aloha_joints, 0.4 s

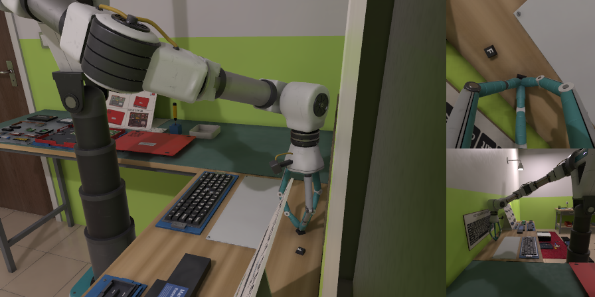R joints 66 28 -93 79 70 -71 -52, 632 -144 20, 3 0 -100, -29 96 -1, 0, tips 0 -6 200, 6 4 200, -5 3 201. Torso joints 487. Base. Camera 628 -825 474, -24 90 -37, 97 25 -3
[1.160, 0.492, -1.628, 1.374, 1.221, -1.246, -0.911, 0.00, 0.000, -0.006, 0.200, 0.006, 0.004, 0.200, -0.005, 0.003, 0.201, 0.487, 0.000, 0.000, 0.000]

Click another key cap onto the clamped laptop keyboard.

[1.146, 0.506, -1.632, 1.405, 1.201, -1.240, -0.888, 0.00, 0.000, 0.004, 0.196, -0.007, -0.004, 0.194, 0.009, -0.005, 0.194, 0.487, 0.000, 0.000, 0.000]
